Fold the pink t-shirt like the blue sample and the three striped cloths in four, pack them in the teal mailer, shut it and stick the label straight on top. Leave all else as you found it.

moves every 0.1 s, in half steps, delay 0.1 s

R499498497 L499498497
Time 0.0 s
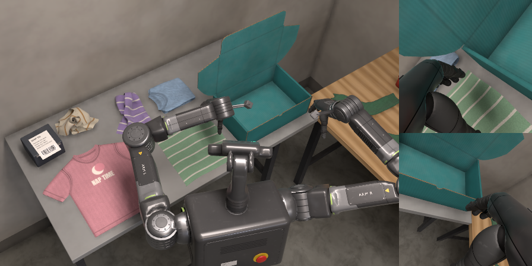C553 R616836516500600500477500597096t515488623i521606624m504606625r487607622l472604602e664798427 L526861536500600500523500403096t515512623i521394624m504394625r487393622l472396602e458826484

B499504504
B496514516
B491527531
R488492493 B486540545
B482550555
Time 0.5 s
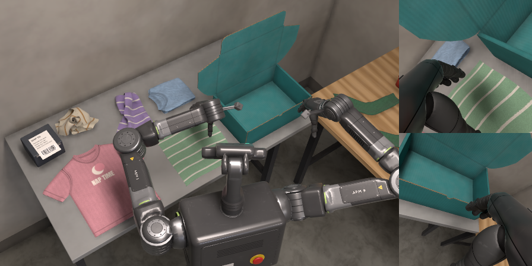C553 R593836516500600500467500595096t515488623i521606624m504606625r487607622l472604602e653798431 L501861527500600500533500406096t515512623i521394624m504394625r487393622l472396602e441826471

B479556563
B478558566
B479556563
B482550557
B485542548
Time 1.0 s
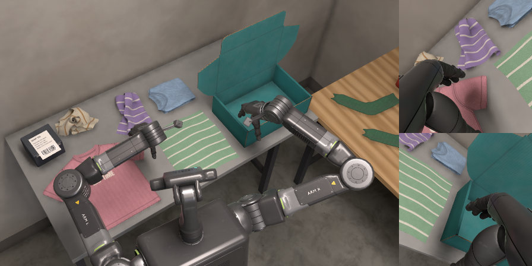C553 R545836507500600500449500586096t515488623i521606624m504606625r487607622l472604602e619798437 L453861499500600500552500414096t515512623i521394624m504394625r487393622l472396602e405826429

B489531536
B494518520
hold
hold
hold
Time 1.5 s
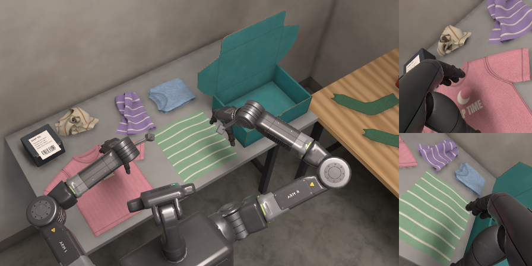C553 R531836503500600500443500582096t515488623i521606624m504606625r487607622l472604602e608798438 L439861488500600500558500418096t515512623i521394624m504394625r487393622l472396602e396826414

hold
hold
hold
hold
hold
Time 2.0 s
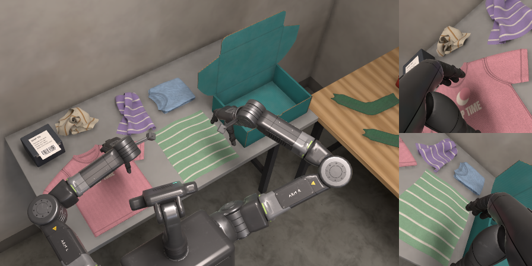C553 R530836503500600500443500582096t515488623i521606624m504606625r487607622l472604602e608798438 L439861488500600500558500418096t515512623i521394624m504394625r487393622l472396602e395826414

hold
hold
hold
R500494496 L499492497
R500480496e508502507 L502480496e510510502
R502462494502500501500e512494513 L502462496502500501500e517512500
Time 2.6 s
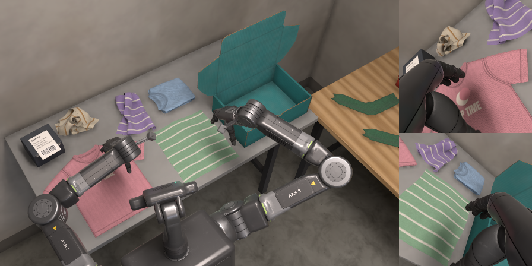C553 R531835503500600500443500582096t515488623i521606624m504606625r487607622l472604602e609798439 L439860488500600500558500418096t515512623i521394624m504394625r487393622l472396602e396827414

R502446496e512484518 L502446496e525504497
R502438496e508476518 L500436496e527492498
R499444497e505474519 L500444496e525486497
R497450497e504472517 L499452497e523482496
R496454498e505472515 L500456500e524478495
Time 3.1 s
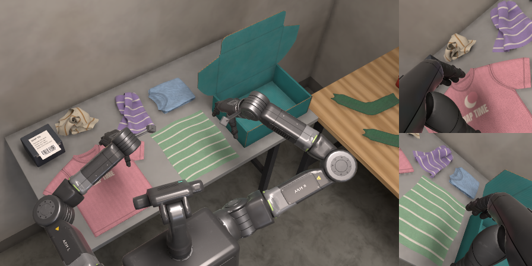C553 R531823502500600500443499582096t515488623i521606624m504606625r487607622l472604602e611792443 L439847487500600500558500418096t515512623i521394624m504394625r487393622l472396602e401825413

R498454499e504468512 L498456499e524478495
R498454499e503470514 L496456498e524480495
R496454498e500472515 L499458497e526484495
R496464498e501474513 L498466499e528490496
R497480501498500499500e502488512 L498484499498500499500e526508500
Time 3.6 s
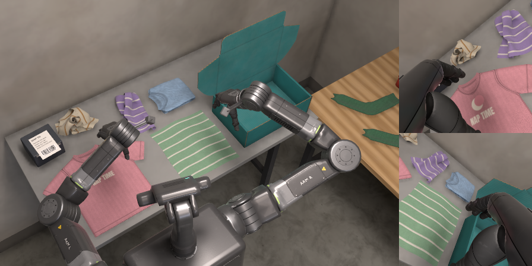C553 R531811503500600500443499582096t515488623i521606624m504606625r487607622l472604602e611785446 L439836488500600500557500418096t515512623i521394624m504394625r487393622l472396602e407821412

Re499500508 Le521516502
hold
R496496498
hold
hold
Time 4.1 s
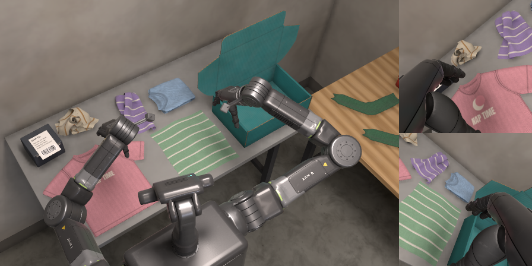C553 R531811503500600499443500582096t515488623i521606624m504606625r487607622l472604602e611785448 L439836488500600499558499418096t515512623i521394624m504394625r487393622l472396602e409823412

Re501508503
Re498530516
Re496550526
Re491560533
Re491550527
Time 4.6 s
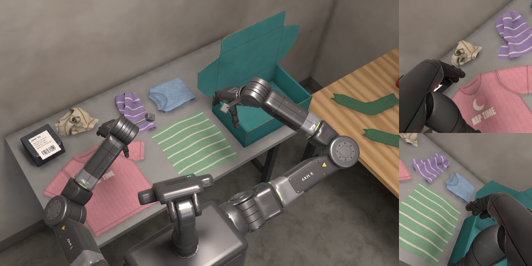C553 R531811503500600499443500582096t515488623i521606624m504606625r487607622l472604602e610793452 L439836488500600499558500418096t515512623i521394624m504394625r487393622l472396602e409823412

R499496497e492536520
Re495524513
Re495518513
hold
R494498498t500504501i500496501m500496500r500496500l500497502 Lt500496501i500504501m500504500r500505500l500503502
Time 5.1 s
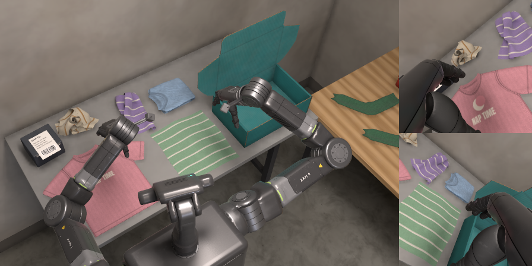C553 R531811503500600499443500582096t515488623i521606624m504606625r487607622l472604602e608800456 L439836488500600499558500418096t515512623i521394624m504394625r487393622l472396602e409823412

R487500499500496500500t500510501i500490501m500490500r500490500l500493504 L502500496500504500500t500490501i500510501m500510500r500510500l500507504e494496498
R472502499500492500500t500511501i500488501m500488500r500488500l500491504e477524530 L503502493500510500500t500489501i500512501m500512500r500512500l500509504e485490494
R450506501501486498500t500513500i500488500m500488500r500488500l501491504e459536548 L505504489502516501500t500487500i500512500m500512500r500512500l501509504e477486488
R428510503503480499500t500512500i500489500m500488500r500488500l501492503e439544564 L509508484502522501500t500488500i500511500m500512500r500512500l501508503e470486483
R406518507503474499500t500512500i500489500m500488500r500488500l500491502e420550573 L511514479500528500500t500488500i500511500m500512500r500512500l500509502e466486477
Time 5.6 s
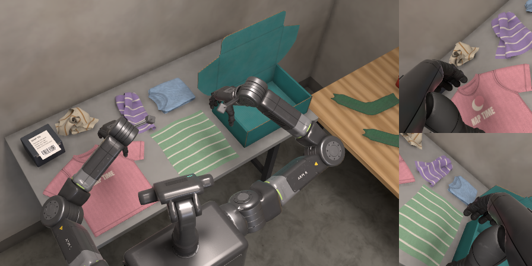C553 R524812503500600500437500578073t515503624i521590626m504592625r488592622l472594607e600806465 L440837487500600500551500414073t515497624i521410626m504408625r488409622l472406607e405821410

R393524508500470500500t500511500i500489500m500488500r500489500l500492501e410550571 L514518476500534500500t500489500i500511500m500512500r500511500l500509501e463488474
R387528508500468500500t500510500i500497500m500499500r500495500l500494500 L517520474501536498500t500490500i500503500m500501500r500505500l500506500e466494473
R387534506500468500500t500499500i500499500m500499500r500499500l500499500 L517524474501536498500t500501500i500501500m500501500r500501500l500501500e471506475
R390536505502468501500t500501500i500498500m500497500r500498500l500496500 L517524474501534498500t500499500i500502500m500503500r500502500l500503500
R394540506502470501500t501514498i500490499m500493499 L518526473500534500500t501486498i500510499m500507499
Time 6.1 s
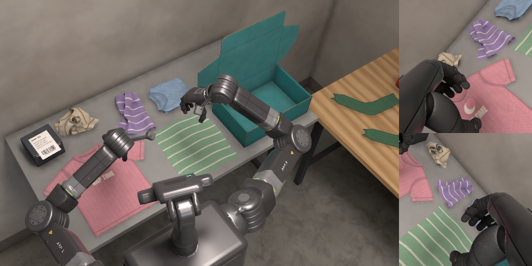C553 R496820506501600500418501557051t515514624i521580626m504581625r488580622l473583609e578817480 L444843481500600500522500403051t515486625i521420626m504419625r488420622l473417609e397821403

R397542508502470501500t500501500i500499500m500499500r500499500l500499500 L520528473500534500500t499500500i500501500m500501500r500501500l500502500
R399546509502472501500t500498500i500501500m500499500r500499500l500499500 L517530474500532500500t500502500i500499500m500500501r500501500l500501500
R402548507502474501500m500501500 L517532474500532500500m500499500e492538477
R402550507502474501500 L518534473500532500500t500502500
R405552506501476503500 L518536473501530498500
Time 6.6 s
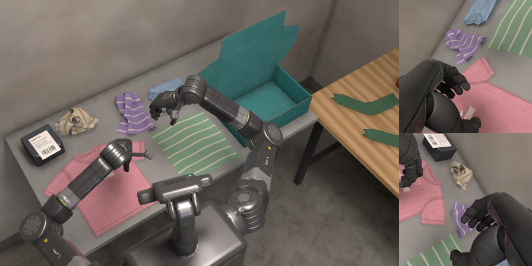C553 R473831509501600500408501538046t515516624i521577625m504578625r488578622l473580609e558824486 L448850476499600500497500400047t515484624i521423625m504422625r488422622l473419609e394828398

R408556508499476502500 L515536474501528498500
R412558509500478500500 L517536474500528500500
R414558510502478501500 L518536473500528500500
R416558509502480501500 L517536474500528500500
R419560508502482501500 L518540473500528500500
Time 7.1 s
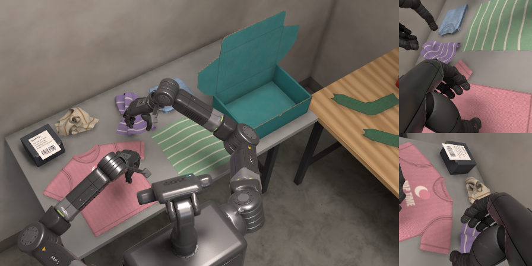C553 R449847513501600500402501518047t515516624i521577625m504578625r488578622l473580609e540829486 L453861469500600501471500404047t515484624i521423625m504422625r488422622l473419609e392834392

R421564509502482501500 L518542473500526500500
R423570509502484501500 L518544473500524500500
R427576509501484503500 L517546474500524500500
R431580511501486503500 L517550474500524500500
R435586510502486501500 L517552474500522500500
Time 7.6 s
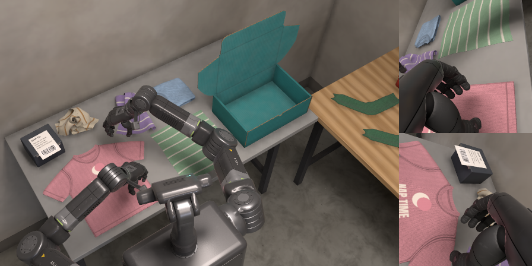C553 R431865516500600500400500503047t515516624i521577625m504578625r488578622l473580609e521833482 L457872463499600501451500413047t515484624i521423625m504422625r488422622l473419609e391840387

R440584510502488501500 L517550474500520500500
R451572508500490500500 L513542479501516498500
R465554505500494500500 L511534483501512498500
R477536504502496501500 L507524488500508500500
R487520501 L506512491
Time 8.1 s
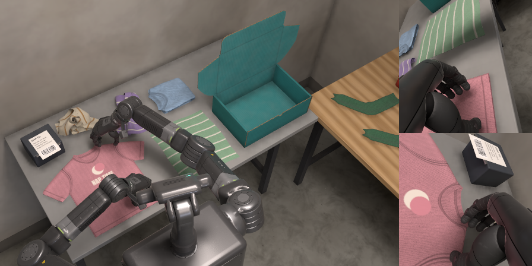C553 R419882518501600500400501495047t515516624i521577625m504578625r488578622l473580609e505832475 L460882459500600501440501420047t515484624i521423625m504422625r488422622l473419609e392845384

R496508500
R500500500
hold
hold
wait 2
R502496496
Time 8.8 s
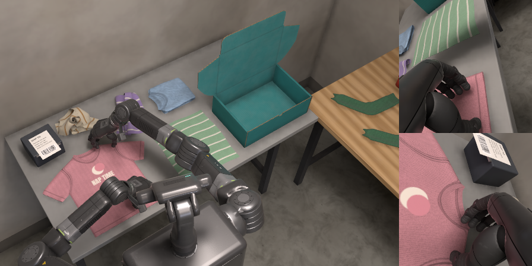C553 R418883518500600501400500495047t515516624i521577625m504578625r488578622l473580609e503832475 L460883459500600501440500420047t515484624i521423625m504422625r488422622l473419609e392845383

R502494494 L502496496
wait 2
R503498499
hold
L500500500
R501500498 L502502501
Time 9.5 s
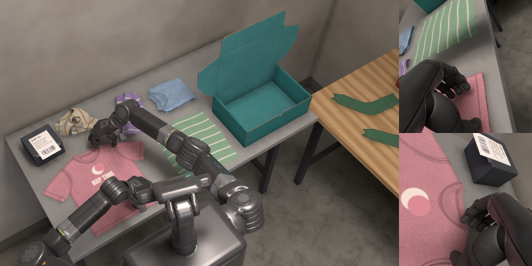C553 R419883518500600501400500495047t515516624i521577625m504578625r488578622l473580609e504832475 L460883458500600501440500420047t515484624i521423625m504422625r488422622l473419609e391845383

R501506498 L503506499
R501512498 L503512499
R503516499 L500516500
R503518499 L500520500
R502516496 L500518500
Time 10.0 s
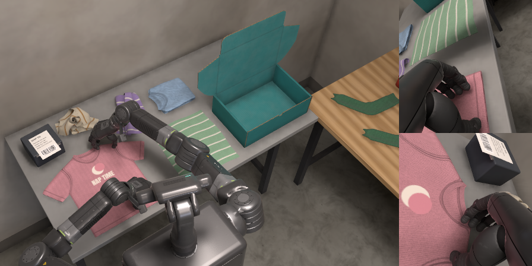C553 R419886518500600501400500495047t515516624i521577625m504578625r488578622l473580609e503833474 L460886459500600501440500420047t515484624i521423625m504422625r488422622l473419609e392847383

R502510496 L500512500
R501504498 L500506500
hold
Lm500500501
Ri500501500 Li500499500
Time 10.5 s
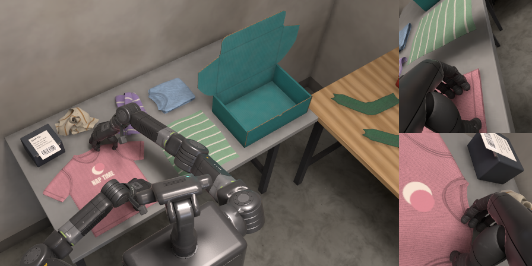C553 R419887518500600501400500495047t515516624i521577625m504578625r488578622l473580609e502833474 L460887459500600501440500420047t515485624i521423625m504422625r488422622l473419609e393847383

R503504499
Rt500502500i500499500m500499500r500498500l500498500 Lt500498500i500501500m500501500r500502500l500502500
Rt500505500i500496500m500496500r500495500l500494500 Lt500495500i500505500m500505500r500505500l500506500
Rr500495500 Lr500505500
Rt500505500i500495500m500496500r500495500l500495500 Li500505500m500505500r500505500l500506500
Rt500504500i500496500m500496500r500495500l500495500 Lt500495500i500505500m500505500r500505500l500506500
Rt500504500i500496500m500496500r500495500l500495500 Lm500505500r500505500l500505500
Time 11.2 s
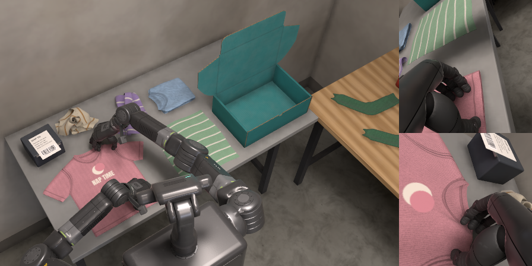C553 R419887518500600501400500495039t515519624i521573625m504573625r488572622l473573609e502833473 L460887459500600501440500420039t515482624i521428625m504428625r488428622l472427609e393847383

Rt500504500i500496500m500496500r500495500l500495500 Lt500495500i500505500m500505500r500505500l500505500
Rt500505500i500496500m500496500r500495500l500495500 Lt500495500i500505500m500505500r500505500l500505500
Rt500505500i500496500m500496500r500495500l500495500 Lt500495500i500505500m500505500r500505500l500505500
Rt500505500i500496500m500496500r500495500l500495500 Lt500495500i500505500m500505500r500505500l500505500
Rt500506499i500496500m500496500r500494500l500495500 Lt500494500i500505500m500505500r500505500l500505500
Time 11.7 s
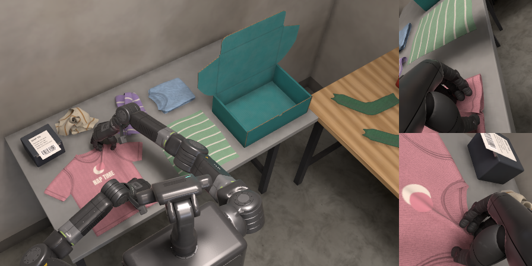C553 R419887518500600501400500495028t515524625i521567625m504566625r488563622l473564609e502833474 L460887459500600501440500420026t515477625i521436625m504436625r488437622l472436609e393847383

Rt500506499i500496500m500496500r500494500l500495500 Lt500494500i500505500m500505500r500505500l500505500
Rt499506500i500496500m500496500r500494500l500495500 Lt500494500i500505500m500505500r500505500l500505500
Rt499504500i500496500m500496500r500494500l500495500 Lt500493500i500505500m500505500r500505500l500505500
Rt499505500i500496500m500496500r500494500l500495500 Lt500493500i500505500m500505500r500505500l500505500
Rt499506500i500496500m500496500r500494500l500495500 Lt500493500i500506500m500505500r500506500l500505500
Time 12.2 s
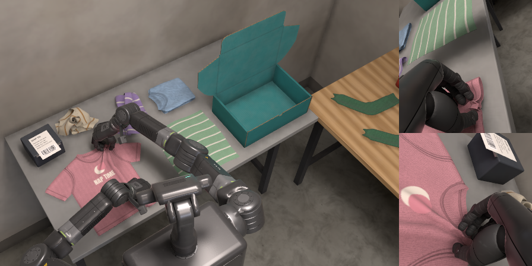C553 R419887518500600501400500495018t516528625i521561625m504561625r488554622l473557609e502833473 L460887459500600501440500420013t515470625i521443626m504443626r488444622l472443609e393847383

Rt499506500i500496500m500496500r500494500l500495500 Lt501493500i500506500m500506500r500506500l501505500
Rt499507499i500495500m500496500l500495500 Lt501493499i500506499m500506499r500506500l501505500
Rt499508499i500495500m500496500r500497499l500496500 Lt501492499i500507498m500506499
Ri500495500m500495500l500497500 Lt501492498i500504499m500502499
Rt499506500i500495500m500495500 Lt503474490i499513494m501506496l500501500
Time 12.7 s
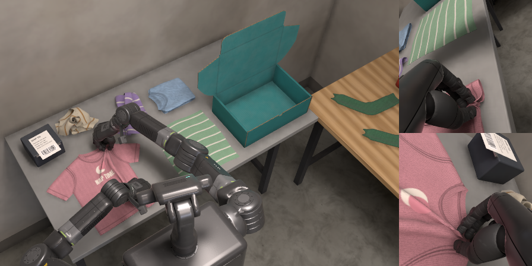C553 R419887518500600501400500495004t516535625i521554626m504554625r488547621l472550609e502833474 L460887459500600501440501420002t514465625i521449626m504449626r488452622l473450609e393847383

Rt499502499i500494499m500495500 Lt506459479i498523489m501511494
Rt499502499i500494499m500495500 Lt508453471i497527485m501514492
Rt500509498m500498499 Li497527486
Rt502527490i499488495m500495497
Rt505543479i498480490m501491494
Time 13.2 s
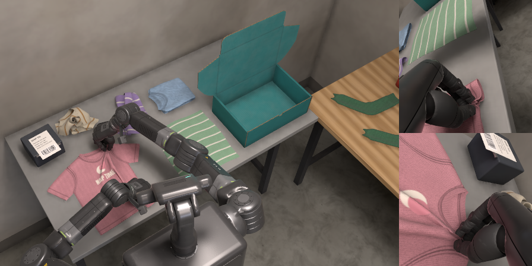C553 R418887518500600501400500495001t516534625i521551626m504550626r488547621l472549609e502833473 L460887459500600501440501420000t515463625i521449626m506449625r488452622l473451609e393847383

Rt506549471i497474486m501487493
Lt507454472
hold
Rt506548470m498486492
Ri496472485 Lt507453471i497528484m499515492
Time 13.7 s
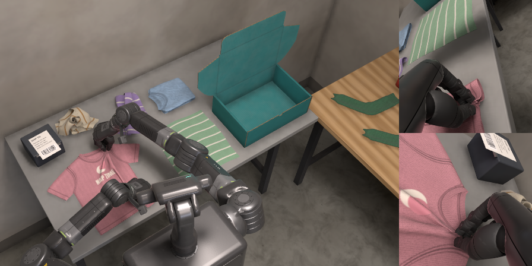C553 R419887518500600501400500495000t517537625i522552626m507551626r488547621l472549609e502833474 L460887459500600501440501420000t515463625i521449626m506449625r488452622l473451609e393847383

hold
Rm500485492
Rt506548470
R503502499 L502502496
R504498500 L502498496
R504486502t506549470i496471485 L503488497
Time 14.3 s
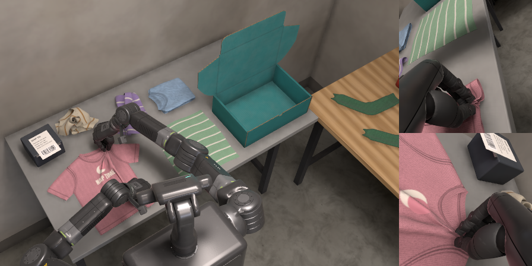C553 R419887518500600501400500495000t516537625i522552626m503551626r488547621l472549609e502833474 L460887459500600501440501420000t515463625i521449626m505450626r488452622l473451609e393847383

R504474502 L504474495
R504458500m502485492 L506458496i496529485e493476512
R505448498 L506448496
R506442500 L510444497
R510440502 L512442498t507452471m501515492
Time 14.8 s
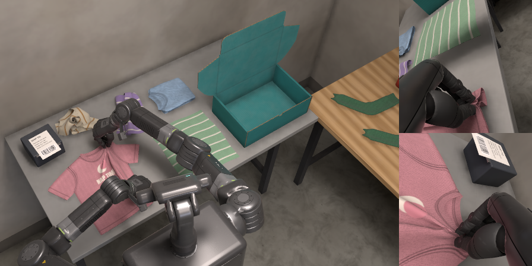C553 R420878518500600501400500495000t516538625i522552626m504550626r488547621l472549609e505831476 L461878459500600501440500420000t515463625i522450626m505450626r488452622l473451609e391842385

R512440503e515476517 L512442503
R514440503 L514442503
R514448502 L514448502t508451471
R513456501 L513456501i496528484m503515492
R511468500 L510468502
